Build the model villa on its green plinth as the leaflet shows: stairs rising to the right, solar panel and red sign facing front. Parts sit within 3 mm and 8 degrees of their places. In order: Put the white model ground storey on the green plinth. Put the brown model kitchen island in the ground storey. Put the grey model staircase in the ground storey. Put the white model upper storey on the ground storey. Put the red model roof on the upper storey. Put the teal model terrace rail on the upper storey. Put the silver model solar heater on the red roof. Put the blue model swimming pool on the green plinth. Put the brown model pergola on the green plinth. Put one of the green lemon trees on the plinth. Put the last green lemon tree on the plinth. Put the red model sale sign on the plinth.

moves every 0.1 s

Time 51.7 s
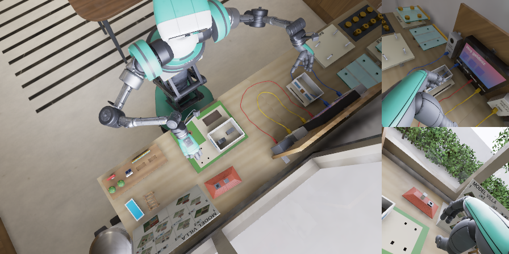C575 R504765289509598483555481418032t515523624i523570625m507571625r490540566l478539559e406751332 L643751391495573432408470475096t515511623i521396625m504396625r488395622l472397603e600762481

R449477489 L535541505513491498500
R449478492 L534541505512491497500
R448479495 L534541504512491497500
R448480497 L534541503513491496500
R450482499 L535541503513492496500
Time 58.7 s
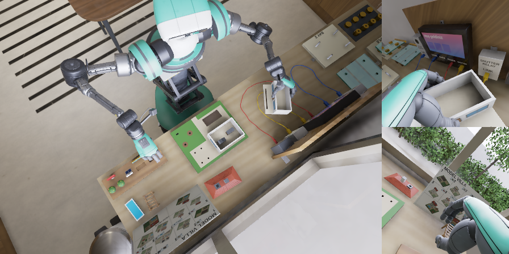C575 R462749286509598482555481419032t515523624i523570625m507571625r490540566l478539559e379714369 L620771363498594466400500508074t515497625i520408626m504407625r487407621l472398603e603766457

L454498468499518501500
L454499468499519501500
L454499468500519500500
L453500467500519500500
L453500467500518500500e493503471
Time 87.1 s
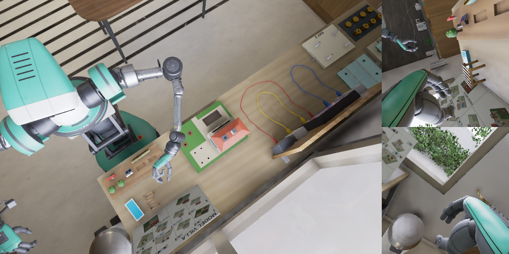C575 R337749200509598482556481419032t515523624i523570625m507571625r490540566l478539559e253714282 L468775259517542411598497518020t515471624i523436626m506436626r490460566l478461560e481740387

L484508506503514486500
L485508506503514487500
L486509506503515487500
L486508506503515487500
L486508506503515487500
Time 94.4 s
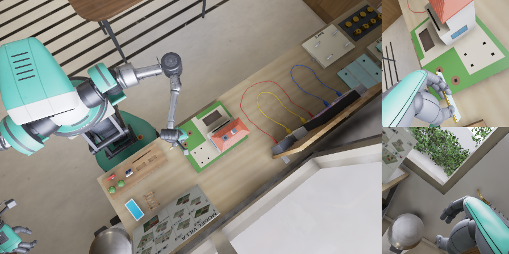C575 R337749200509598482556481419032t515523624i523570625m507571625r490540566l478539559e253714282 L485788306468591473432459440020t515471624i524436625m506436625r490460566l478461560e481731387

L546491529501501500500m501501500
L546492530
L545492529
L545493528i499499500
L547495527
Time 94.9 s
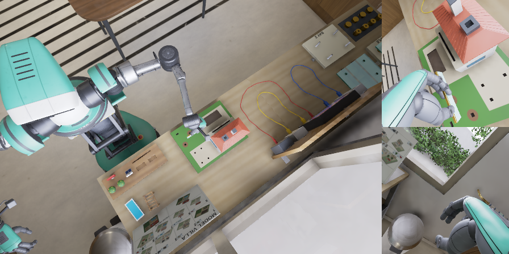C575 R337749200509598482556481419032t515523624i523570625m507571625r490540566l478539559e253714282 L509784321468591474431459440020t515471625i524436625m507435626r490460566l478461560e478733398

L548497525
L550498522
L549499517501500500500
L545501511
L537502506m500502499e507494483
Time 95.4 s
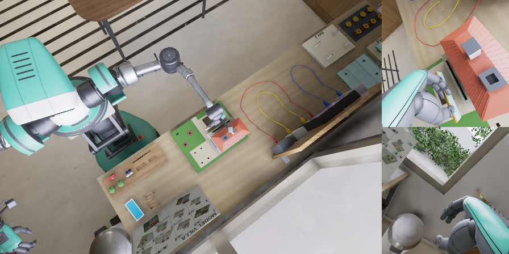C575 R337749200509598482556481419032t515523624i523570625m507571625r490540566l478539559e253714282 L534784330467591475431459440020t515471624i524436625m507435626r490460566l478461560e479733395

L528502502
L517500500
L507501499m500501499
hold
hold
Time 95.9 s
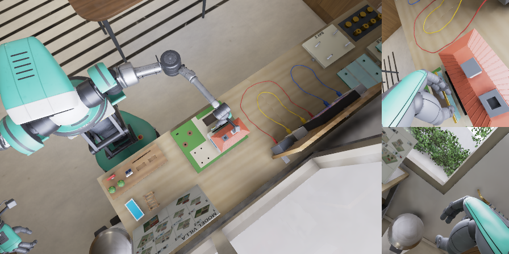C575 R337749200509598482556481419032t515523624i523570625m507571625r490540566l478539559e253714282 L540784330468591475431459440020t515471624i523436625m506436625r490460566l478461560e480732390

hold
hold
L500499499
L501500497501501500500
L502501495502501501500i500500501
L503502494502500501500
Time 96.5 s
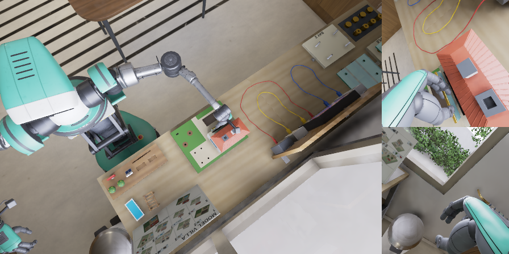C575 R337749200509598482556481419032t515523624i523570625m507571625r490540566l478539559e253714282 L541784328467591477431460440020t515471624i524436626m506436625r490460566l478461560e481731388

L503502494502500501500
L503501495m501501500
L502502497501500500500i500500499
L501503499
L500504500
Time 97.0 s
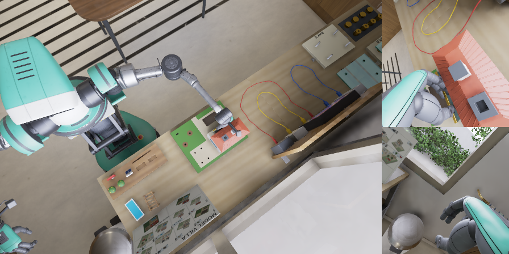C575 R337749200509598482556481419032t515523624i523570625m507571625r490540566l478539559e253714282 L542786327466592478431460439020t515471624i524436625m507436625r490460566l478461560e482731385

L500503500
L500503500
L500503500m500501500
L500504501
L500505501
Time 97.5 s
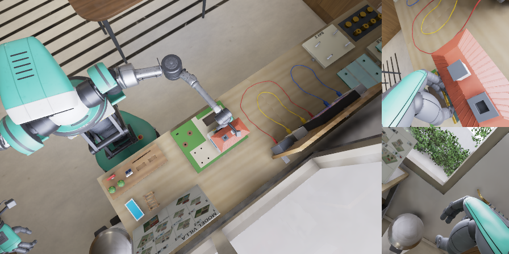C575 R336749200509598482556480419032t515523624i523570625m507571625r490540566l478539559e253714282 L542787327467592478431461439019t515471625i524437625m506437625r490460566l478461560e482732385

L500500500t500499500i500498501
hold
hold
Li499499500
hold
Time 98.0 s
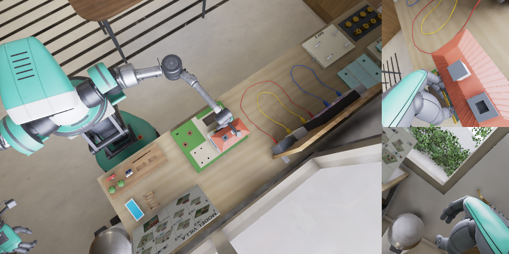C575 R337749200509598482556481419032t515523624i523570625m507571625r490540566l478539559e253714282 L542786327467592478431461439020t515471625i524436626m506436625r490460566l478461560e482732385

Lm500499500
hold
L500500501
L499496502
L498492504
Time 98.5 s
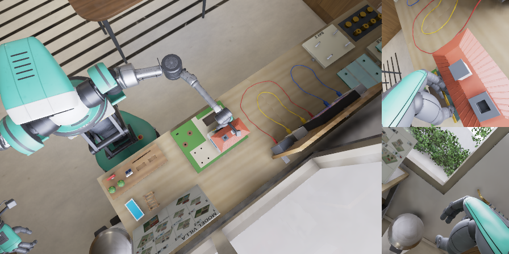C575 R337749200509598482556481419032t515523624i523570625m507571625r490540566l478539559e253714282 L542786327467592478431461439020t515470625i524435626m506435625r490460566l478461560e481732385

L497491505
L495494506500500501500
L496497505i500501500
hold
hold
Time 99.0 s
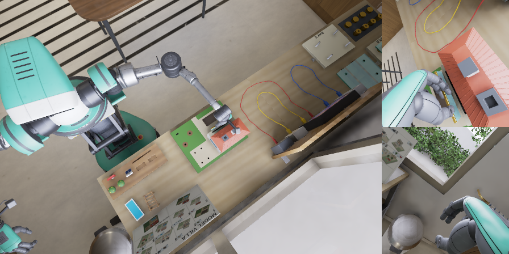C575 R337749200509598482556481419032t515523624i523570625m507571625r490540566l478539559e253714282 L540784329466591478432460439020t515470625i524435626m506435625r490460566l478461560e481731388

Li500501499m501501500
hold
L501500499501499500500
L502501497502499501500i499500500m500501500
L503502496502499502500
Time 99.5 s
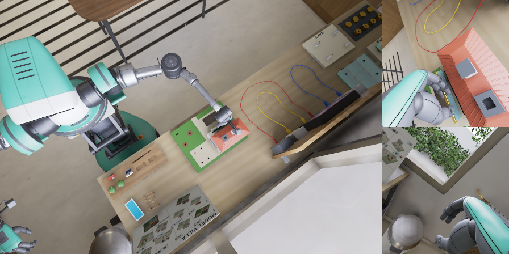C575 R337749200509598482556481419032t515523624i523570625m507571625r490540566l478539559e253714282 L541784329465591480432460438019t515470625i524436625m507435626r490460566l478461560e481731386

L503502496502499502500
L503502496502499502500
L502502497
L502501497502500501500
L502501497502499501500
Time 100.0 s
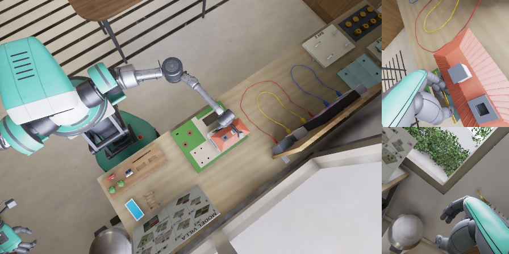C575 R337749200509598482556481419032t515523624i523570625m507571625r490540566l478539559e253714282 L542785327463591482434461436019t515470625i524436625m506436626r490460566l478461560e482731381

L501502498i500500501m500501499
L501503500
L500503500
L500503500
L500504500
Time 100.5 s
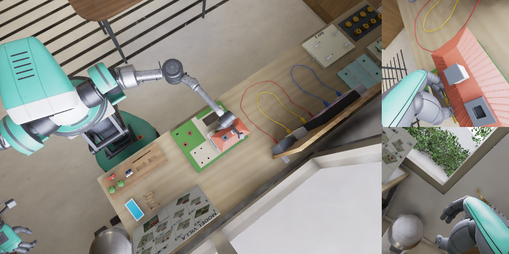C575 R337749200509598482556481419032t515523624i523570625m507571625r490540566l478539559e253714282 L542787326462591482435461435019t515470625i524436626m506436625r490460566l478461560e483731379

L500504500
L500503500i499500499
L500503500
hold
hold
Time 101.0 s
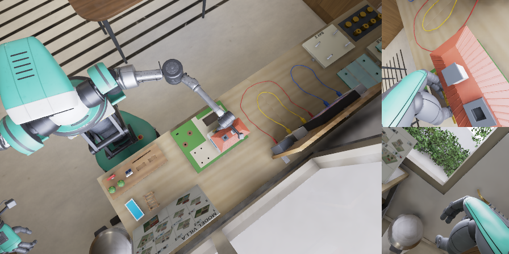C575 R336749200509598482556481419032t515523624i523570625m507571625r490540566l478539559e253714282 L542788326462591482435460435019t515470624i523436625m506436625r490460566l478461560e483732379

L500500500m501500500
hold
hold
Lt501500500
hold
Li500499500
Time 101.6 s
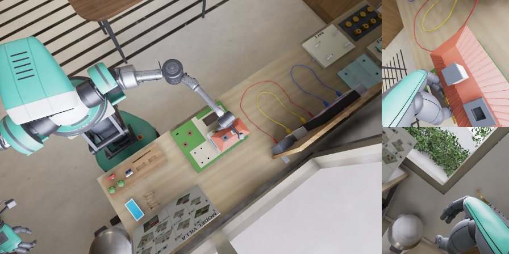C575 R337749200509598482556481419032t515523624i523570625m507571625r490540566l478539559e253714282 L542788326462591482435460435020t515471625i523436625m506436625r490460566l478461560e483732379

hold
Li500500501
hold
hold
L499500501495501500500m500501500
L499500502491501500500t500500499
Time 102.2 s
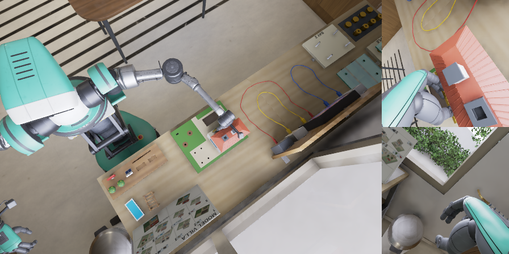C575 R337749199509598483556481419032t515523624i523570625m507571625r490540566l478539559e253714282 L542788326462590479435458437020t516471624i524436626m506436625r490460566l478461560e482732380

L499499503488501500500
L498499503488502500500t499500500i500500499
L498500502493506499500
L499500500499509498500
L500500499503508495500
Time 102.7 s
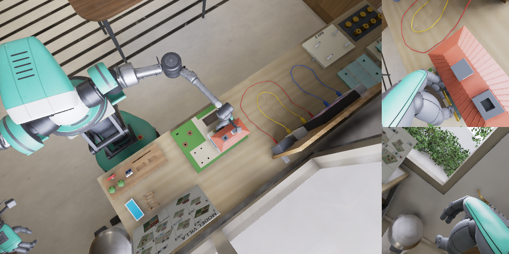C575 R337749200509598482556481419032t515523624i523570625m507571625r490540566l478539559e253714282 L541787327462588472429453449020t515471624i524436625m506436625r490460566l478461560e481733388

L500500499505504493500t500503500i499497500m500497500
L500500500506501492500
L501499501505500493500i499496500m501496500
L502499502504500494500t500503500i499495500m501495500
L502499502504500494500t500503500i499495500m501495500
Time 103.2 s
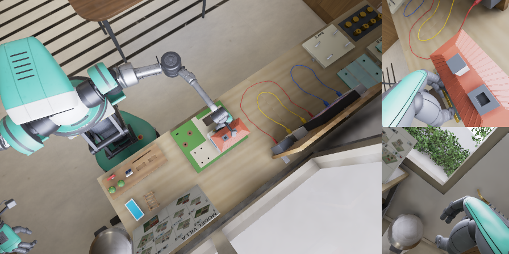C575 R336749200509598482556481419032t515523624i523570625m507571625r490540566l478539559e253714282 L542788327471594480423465447026t515474624i524432625m506433625r490460566l478461560e480733389

L503500502504500495500t501506500i499492500m501492500
L503500503503500496500
L503500503503500496500t501508500i499491500m501490500
L504500503503500496500
L504500503503500497500t500508500i499490500m501489500
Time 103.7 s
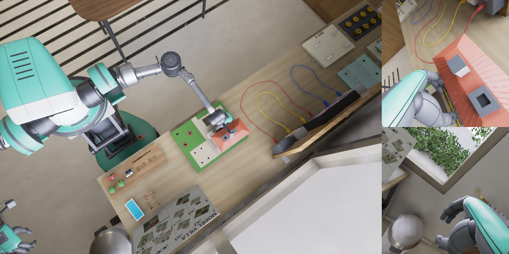C575 R336749200509598482556481419032t515523624i523570625m507571625r490540566l478539559e253714282 L543787328479597486420475445045t515484624i523424625m506423625r490460566l478461560e480733390

L503500503502500497500t500507500i500491500m501491500
L503500503502500497500t500508500i500490500m501490500
L503500503502500498500t500507500i499491500m501491500
L503500503502500498500t500506500i499492500m501492500
L503501503t500507500i499491500m501492500
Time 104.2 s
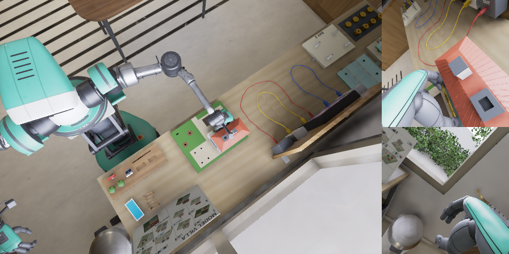C575 R337749200509598482556481419032t515523624i523570625m507571625r490540566l478539559e253714282 L545787329483598489419480445067t515494624i524412625m506411625r490460566l478461560e480733390

L503501503501500498500
L504500503t500506499i499493499m501494500
L503500502501500499500t500501500i499497500m500497501
L503500502501500499500t500496500i499500500m500500501
L503500502501500498500i499502500m500502500
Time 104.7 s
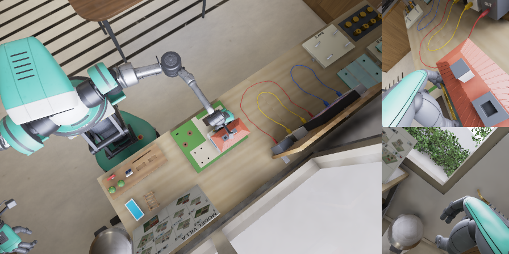C575 R337749200509598482556481419032t515523624i523570625m507571625r490540566l478539559e253714282 L546788330486598490419483445074t515497624i524408625m506408626r490460566l478461560e480733390

L503500502501500498500t500500501i500499500m500500499
L503500502t500504500m500498500
L503500502501500499500t500502500i500499500m500498500
L503500502t500506500i500495500m501494500
L502500502501500499500t500505500i500494500m501494500
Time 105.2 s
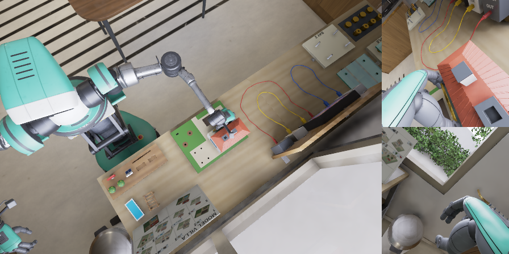C575 R337749200509598482556481419032t515523624i523570625m507571625r490540566l478539559e253714282 L548788331488599491418485444082t515502624i524405626m506405625r490460566l478461560e480733390

Lt500505500m501494500
Lm500498500
L500497500t500501500i500501500m500501500
L500494500
L499489501t500498500
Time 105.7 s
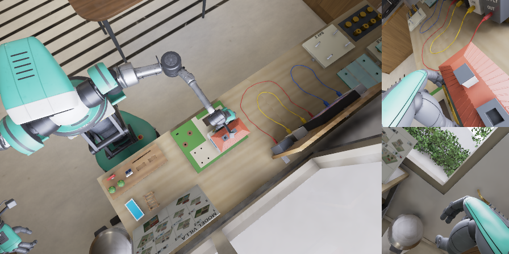C575 R337749200509598482556481419032t515523624i523570625m507571625r490540566l478539559e253714282 L548786332488599492418486444087t515505624i524403625m507403625r490460566l478461560e480733390

L498484502
L496481505t500498500
L495483507
L496489506
hold
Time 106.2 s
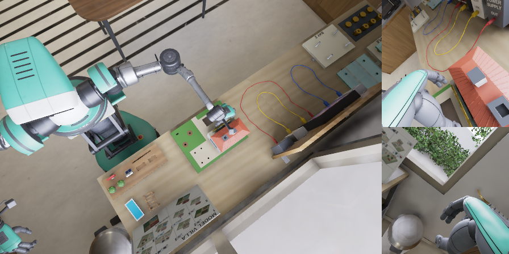C575 R337749200509598482556481419032t515523624i523570625m507571625r490540566l478539559e253714282 L546779334488599492418486444085t515503624i524403625m507403625r490460566l478461560e479732392

hold
hold
L497499500498498502500t500494500i500505500m500506500
L493498499495496503500t500489500i500511500m500511500
L488497499491494505500t500488500i500512500m500512500
